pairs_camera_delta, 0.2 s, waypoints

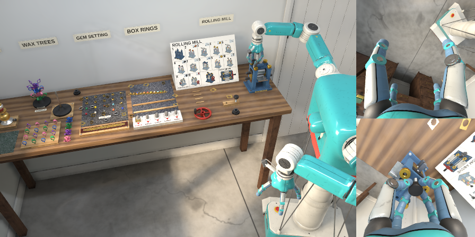R 459 -345 1928, 4 75 66, -14 -65 74, 23, tips 0 -17 123, 17 0 123, 0 20 123, -19 0 123. L 373 285 1188, 4 74 67, 13 -67 73, 126, tips 0 73 123, 73 0 123, 0 -73 123, -73 0 123. Base. Camera 1252, -5 -74 -67

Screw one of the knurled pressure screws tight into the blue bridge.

R: position x=+1 y=-1 z=+0 rotation rx=+1.0 ry=+20.3 rz=+17.7 grip=-15 thumb thumb_x=+0 thumb_y=+19 thumb_z=-12 index index_x=-28 index_y=+0 index_z=-19 middle middle_x=+0 middle_y=-30 middle_z=-20 ring ring_x=+30 ring_y=+0 ring_z=-19 | L: position x=+1 y=+0 z=+0 rotation rx=+0.0 ry=+0.0 rz=+0.1 | base forward=+0 left=+0 turn_left=+0.0
